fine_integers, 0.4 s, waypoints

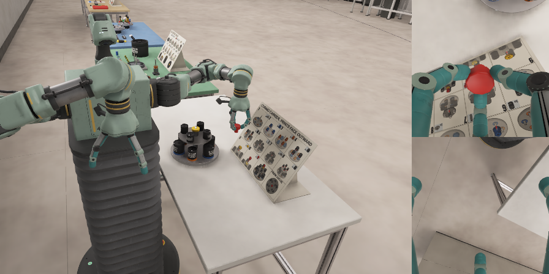R 384 -9 377, 0 0 -100, 0 100 0, 142, tips 0 -82 147, 71 41 147, -71 41 147. L 61 536 217, 0 0 -100, -100 -6 0, 29, tips 0 22 146, 19 -11 146, -20 -11 146. Base. Camera 1090 -85 866, -78 36 -52, 39 92 5
38382,-878,37734,-39,-31383,9,14210,0,-8185,14667,7075,4075,14673,-7075,4075,14673,6110,53599,21683,-22837,21555,10,2859,0,2175,14611,1912,-1138,14618,-1981,-1145,14590,0,0,0

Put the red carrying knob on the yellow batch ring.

38626,-675,37664,-40,-31376,19,14210,0,-8180,14669,7073,4070,14675,-7073,4070,14675,6313,53780,21584,-22876,21556,16,1315,0,756,14001,93,-112,13694,-171,-122,13690,-878,-718,-1
